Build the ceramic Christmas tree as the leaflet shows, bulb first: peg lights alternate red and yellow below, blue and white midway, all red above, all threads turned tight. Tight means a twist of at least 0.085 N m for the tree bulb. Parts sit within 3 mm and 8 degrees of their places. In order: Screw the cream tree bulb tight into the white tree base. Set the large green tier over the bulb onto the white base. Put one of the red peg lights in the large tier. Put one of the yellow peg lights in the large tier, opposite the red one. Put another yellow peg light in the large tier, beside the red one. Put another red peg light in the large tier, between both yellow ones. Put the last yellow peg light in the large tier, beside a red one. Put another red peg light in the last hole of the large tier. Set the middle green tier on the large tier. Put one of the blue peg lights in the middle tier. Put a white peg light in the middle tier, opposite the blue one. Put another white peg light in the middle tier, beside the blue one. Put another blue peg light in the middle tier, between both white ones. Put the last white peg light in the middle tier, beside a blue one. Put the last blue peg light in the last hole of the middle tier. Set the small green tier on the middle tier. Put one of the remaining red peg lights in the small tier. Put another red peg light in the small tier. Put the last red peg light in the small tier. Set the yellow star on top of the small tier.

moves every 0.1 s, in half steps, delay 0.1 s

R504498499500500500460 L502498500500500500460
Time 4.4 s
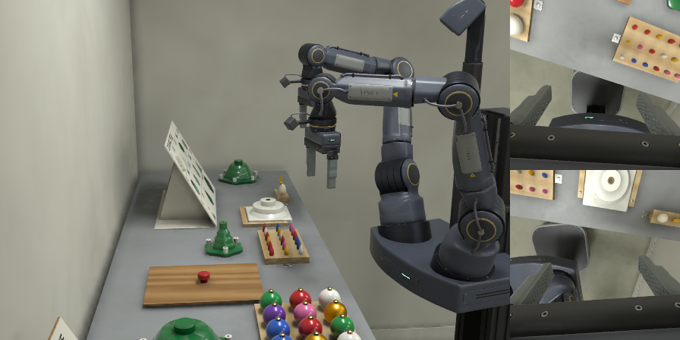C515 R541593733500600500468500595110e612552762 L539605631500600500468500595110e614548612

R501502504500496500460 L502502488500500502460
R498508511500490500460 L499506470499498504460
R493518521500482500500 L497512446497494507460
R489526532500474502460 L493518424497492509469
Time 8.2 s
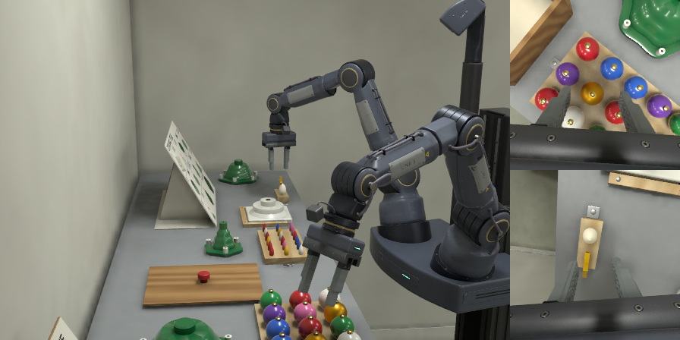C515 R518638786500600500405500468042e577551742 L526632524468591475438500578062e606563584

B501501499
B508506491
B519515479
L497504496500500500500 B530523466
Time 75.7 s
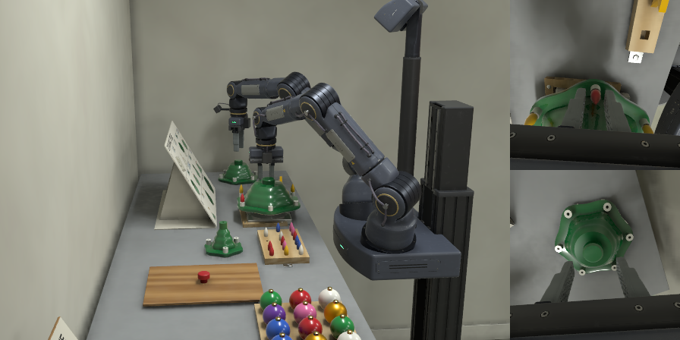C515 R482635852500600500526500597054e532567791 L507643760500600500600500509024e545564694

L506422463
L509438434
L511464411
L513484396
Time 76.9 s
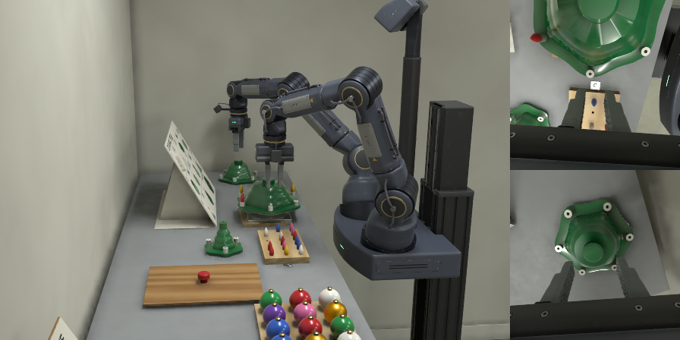C515 R482635852500600500526500597054e532568792 L513633701500600500600500509024e570549653

L515510394
L513510394
L512510392
L513512394
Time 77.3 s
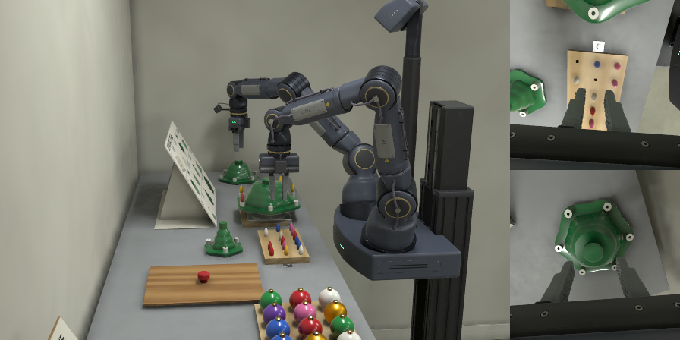C515 R482635852500600500526500597054e532568792 L515635681500600500600500509024e581549646

L513514396
L513522398
L514534400
L511550419
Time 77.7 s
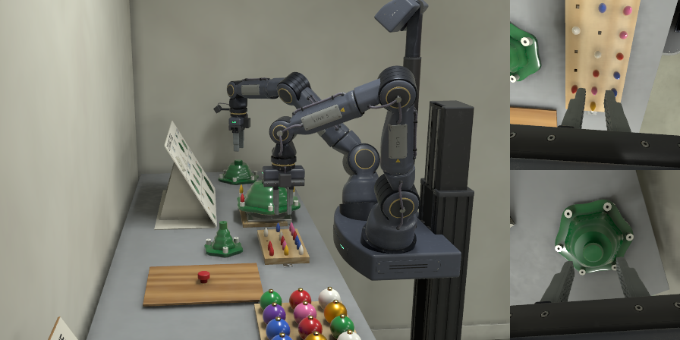C515 R482635852500600500526500597054e532568792 L517639658500600500600500509024e588549643

L509564436
L506564461
L504556485
L502548498
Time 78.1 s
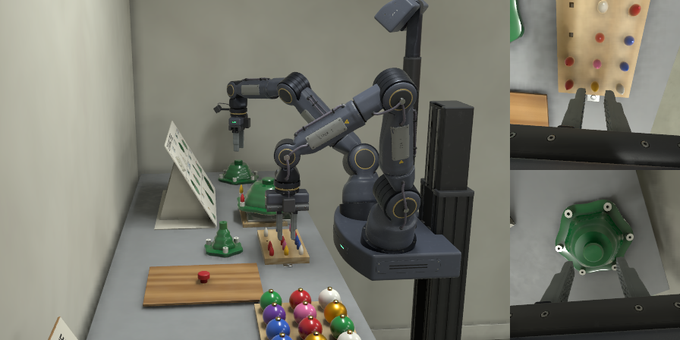C515 R482635852500600500526500597054e532568792 L518653646500600500600500509024e582550641

L502538500
L502522500
L502506500
hold
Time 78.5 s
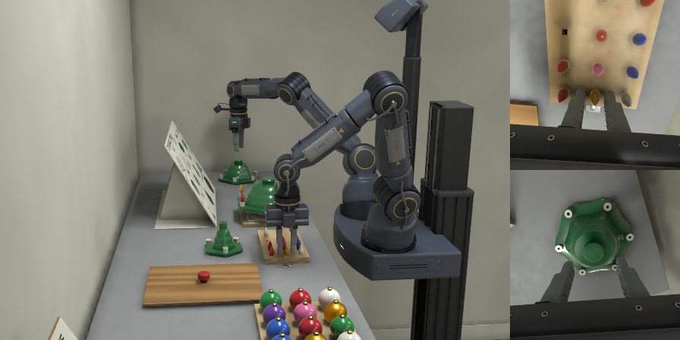C515 R482635852500600500526500597054e532568792 L518660646500600500600500509024e579551640

hold
L502500500500500500484
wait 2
L502498500
hold
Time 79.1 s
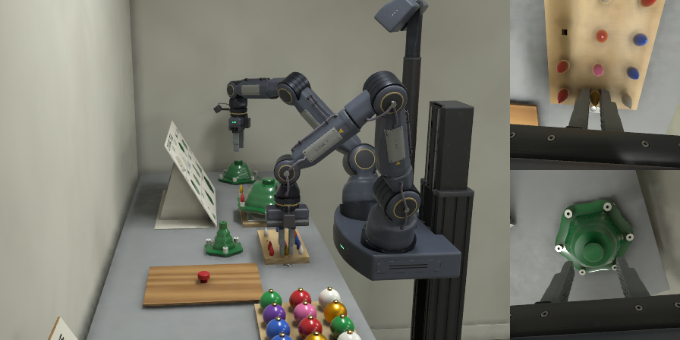C515 R482635852500600500526500597054e532568792 L518660646500600500600500509011e579551640

hold
L502488500
L500470502
L499456518
L496448547
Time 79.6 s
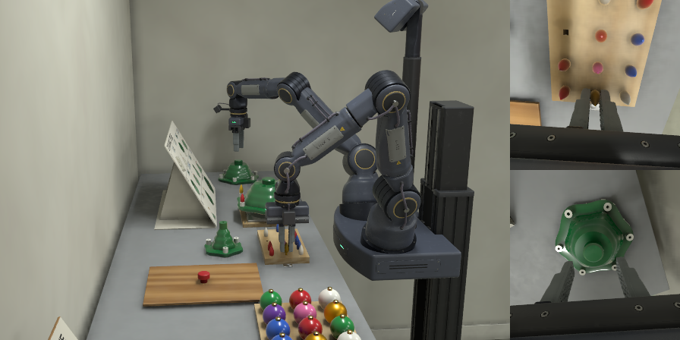C515 R482635852500600500526500597054e532568792 L518655647500600500600500509011e582550641

L490450575
L487464593
L488476599
L487476604
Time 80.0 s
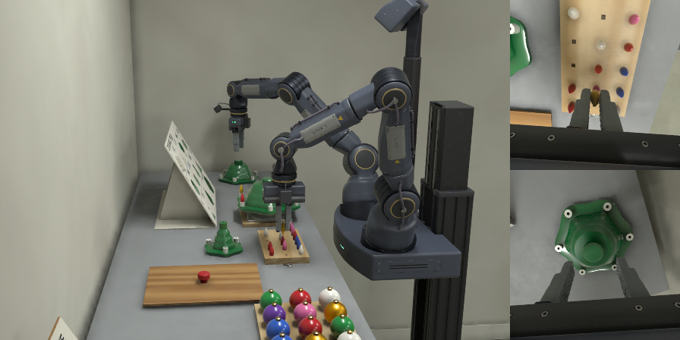C515 R482635852500600500526500597054e532568792 L516646664500600499600500509011e580549644

L487476602
L488478599
L488478599
L489478601
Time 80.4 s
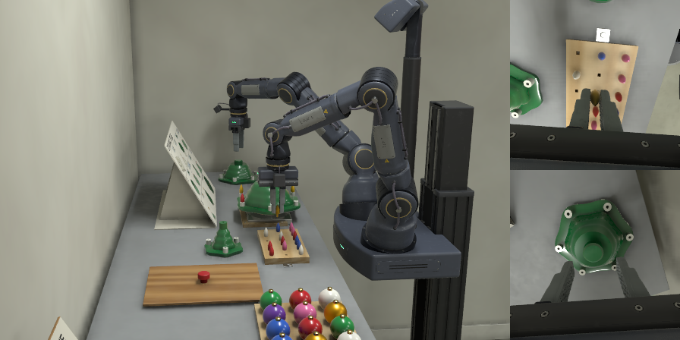C515 R482635852500600500526500597054e532567792 L513641687500600499600500509011e572550650

L488480599
L487486593
L492500570
L496518539
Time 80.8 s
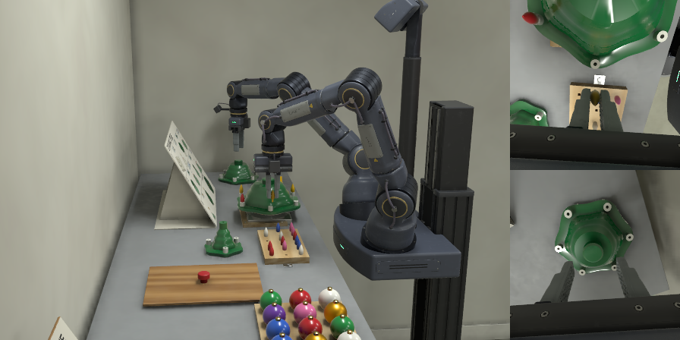C515 R482635852500600500526500597054e532567792 L510638708500600499600500509011e562551658

L500522514
hold
hold
L502498498
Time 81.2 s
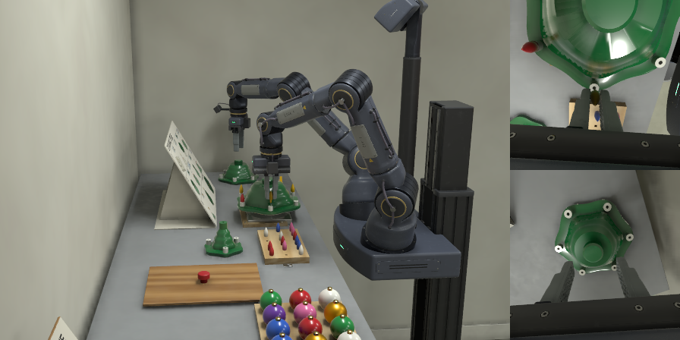C515 R482635852500600500526500597054e532567792 L510641711500600500600500509011e561552660

hold
L502504498
L500510498
L499512496
L501512496
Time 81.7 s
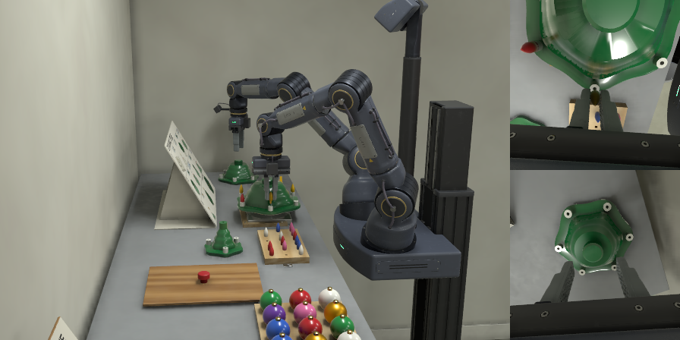C515 R482635852500600500526500597054e532567792 L509643711500600500600500509011e560552660

L504510497
L502508500
L502506500
hold
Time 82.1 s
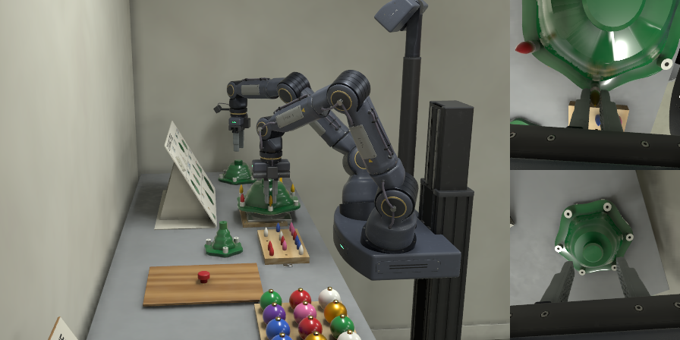C515 R482635852500600500526500597054e532567792 L509645711500600500600500509011e559553660

hold
hold
L502502498
L502506498500500500512
hold
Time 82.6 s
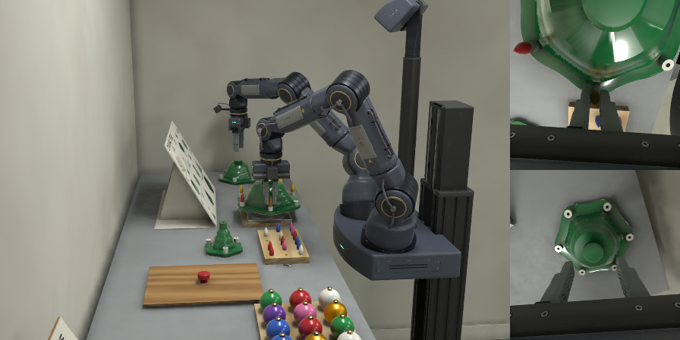C515 R482635852500600500526500597054e532567792 L509646711500600500600500509011e558553660

hold
hold
L502496500
L502482500
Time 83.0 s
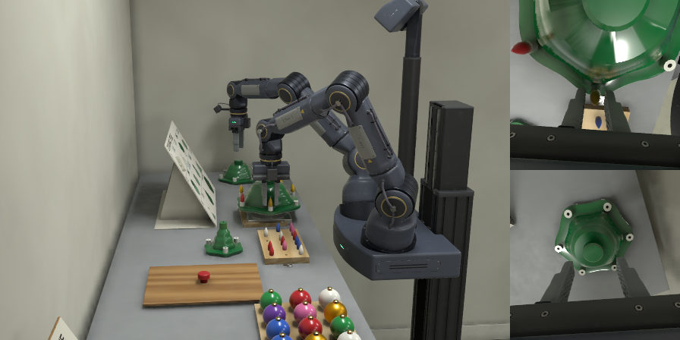C515 R482635852500600500526500597054e532567792 L509646711500600500600500509023e558553661

L504466497
L508454487500494500500
L514452473500486500500
L524472449500480500500
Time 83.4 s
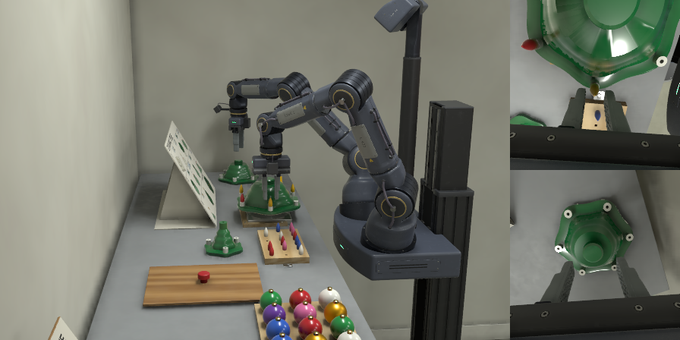C515 R482635852500600500526500597054e532567792 L510639710500600500599500512023e564551658

L532500428500474500500
L537518419500472500500
L540526414500470500500
L540528414500470500500
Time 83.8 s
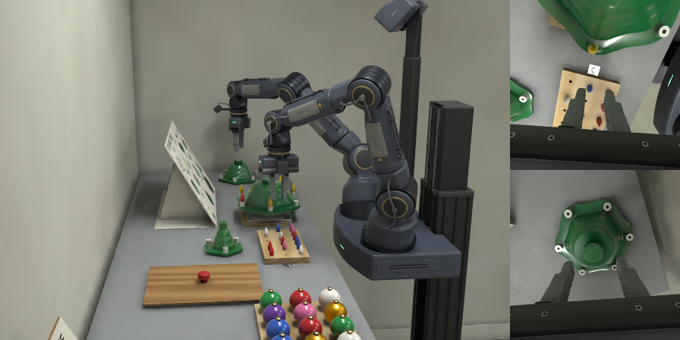C515 R482635852500600500526500597054e532568792 L517639694500600500595500531023e576548650

L539530418500470500500
L536540427500470500500
L529550442500474500500
L516552465500482500500
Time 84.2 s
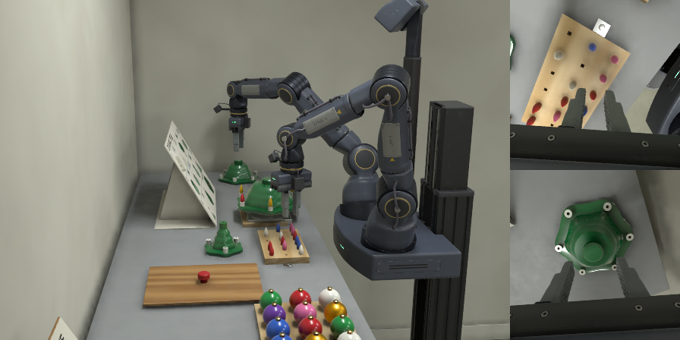C515 R482635852500600500526500597054e532568792 L525649676500600500584500554023e584548646

L506548487500492500500
L502542498
L502534500
L504520499
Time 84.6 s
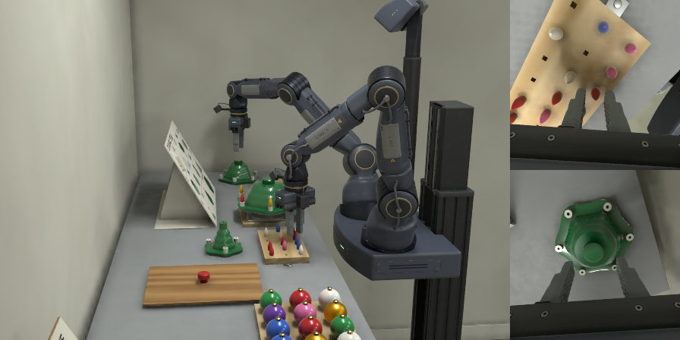C515 R482635852500600500526500597054e532568792 L526658674500600500582500557023e578549647

L502506500500498500500
L502498498
hold
L502498500500500500484
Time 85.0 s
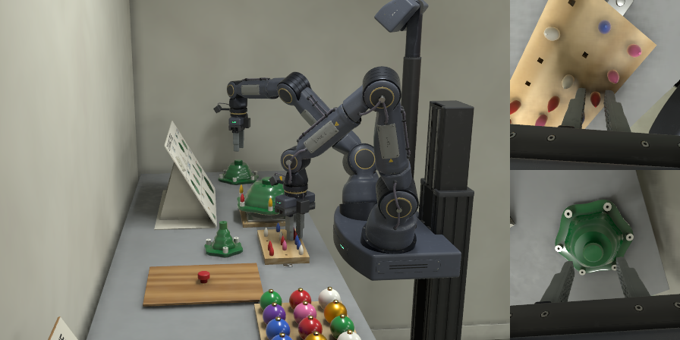C515 R482635852500600500526500597054e532568792 L526660674500600500582500557023e578549647

L502500500
hold
hold
hold
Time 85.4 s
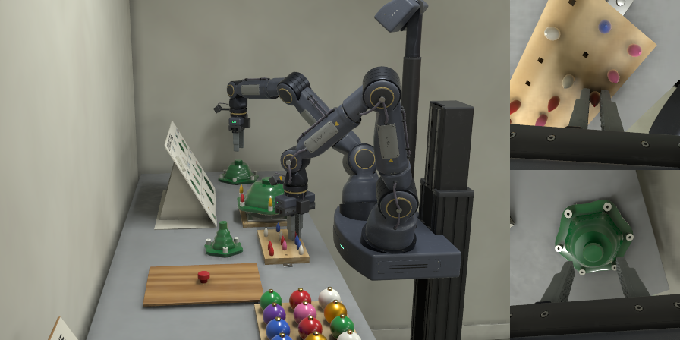C515 R482635852500600500526500597054e532568792 L526660674500600500582500557012e578549647

hold
L502496500
L502480500
L503462506500496502500
L505450530500488502500
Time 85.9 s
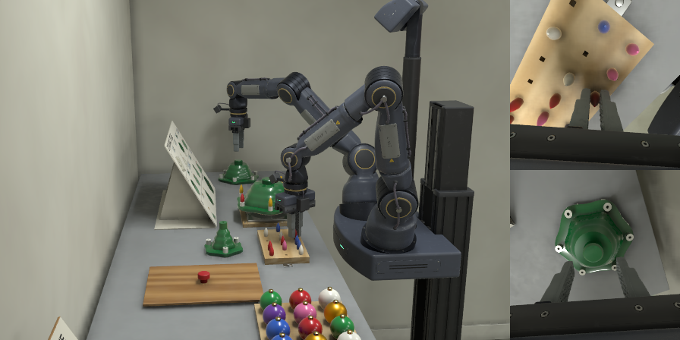C515 R482635852500600500526500597054e532568792 L526656675500600500581500558012e581548646

L505444556500480500500
L507452578500474498500
L507466590500474500500
L508472598500474500500
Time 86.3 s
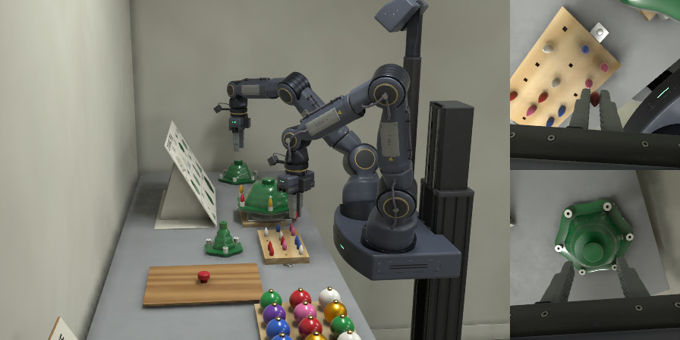C515 R482635852500600500526500597054e532568792 L527645694499600499568501574012e581547650

L510472596502474500500
L510472596502474500500
L510474594502474500500
L509480588500476500500
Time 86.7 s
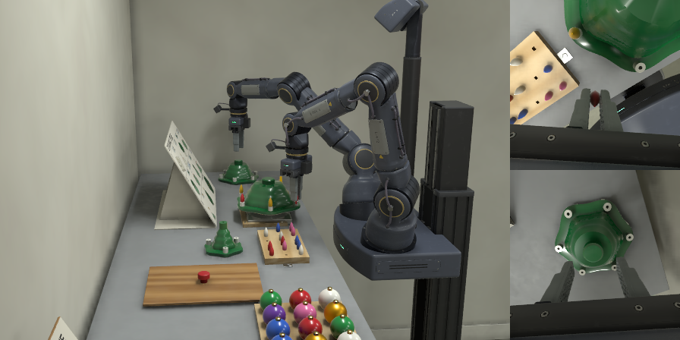C515 R482635852500600500526500597054e532568792 L529640712500600500554500584012e574547658

L508488582500478500500
L507506552502484500500
L504522522502490502500
L503518504
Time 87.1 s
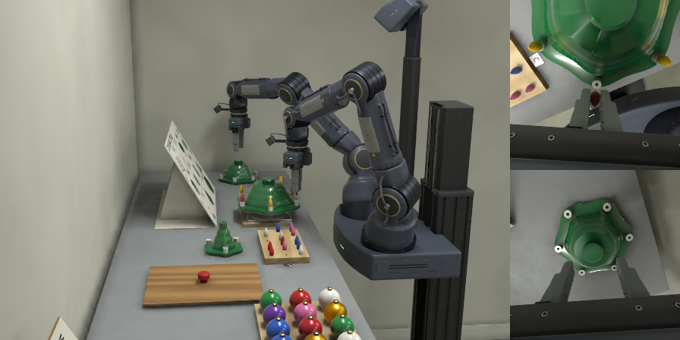C515 R482635852500600500526500597054e532567792 L530641725500600500542500591012e569548666

hold
hold
L500506498
L500512498
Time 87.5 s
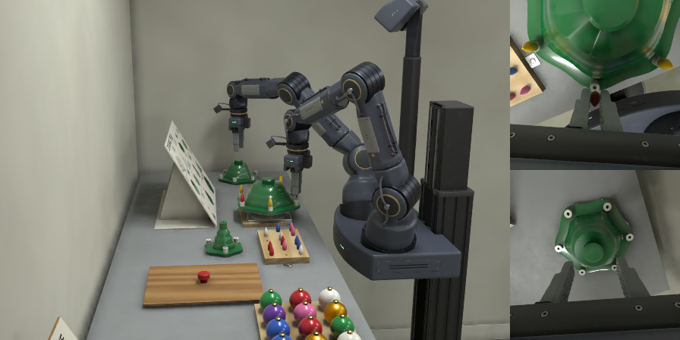C515 R482635852500600500526500597054e532567792 L530642725499600500542500591012e569548666

L502512498
L502510498
L502510498
L502508500
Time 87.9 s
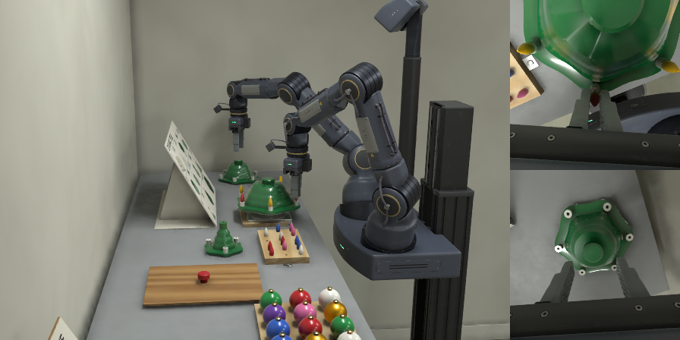C515 R482635852500600500526500597054e532568792 L530645725500600500543500591012e567548667

L502504500
hold
hold
R501510496
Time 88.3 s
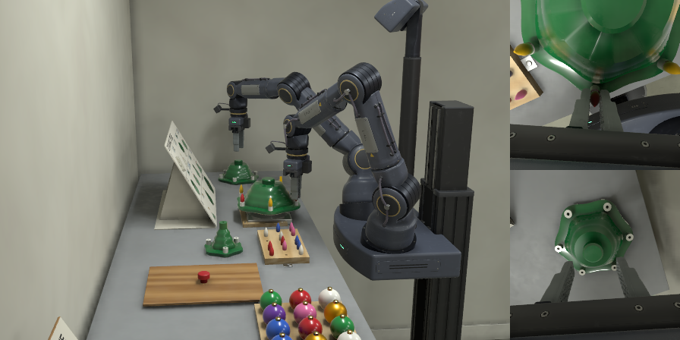C515 R482635852500600500526500597054e532568792 L530645725500600500542500591012e567548667

R501522492
R501534492
R501542496
R502542498
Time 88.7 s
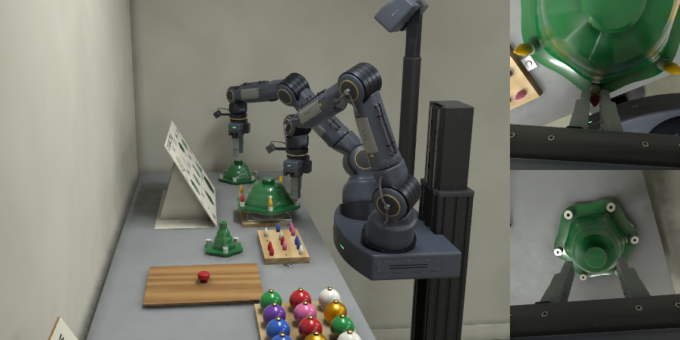C515 R482642851500600500526500597054e530569791 L530645725500600500543500591012e567548667

R502536500 L502500498
R502522498 L502502498
R502508498 L502506498
R502502498
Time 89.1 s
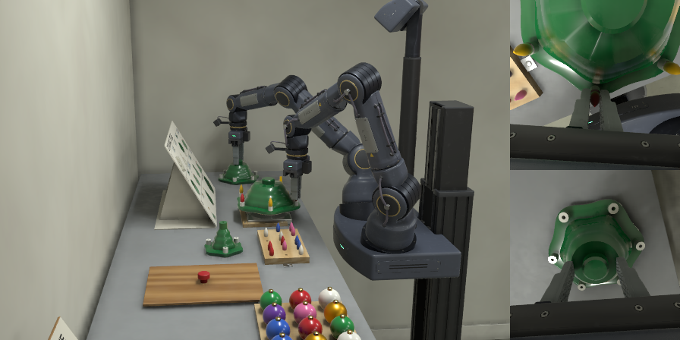C515 R482648851500600500526500597054e529570791 L530646725500600500543500591012e567548667

hold
hold
R504496499500500500460 L504500497500500500512
R504496497500500500460
R502498498500500500460 L502498500
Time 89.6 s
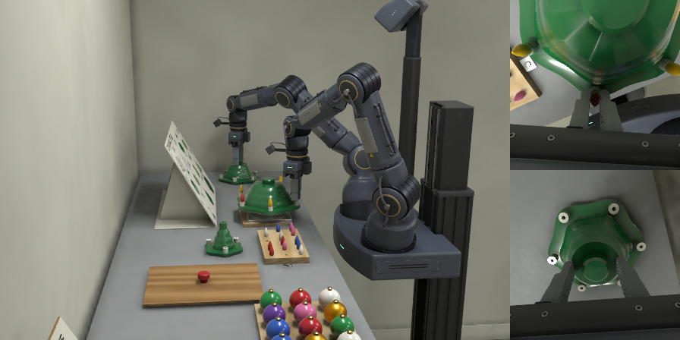C515 R482648851500600500526500597052e529570791 L530647725500600500542500591012e567548667

R502498498500500500460
R502498498500500500466
hold
R502494498 L502496498
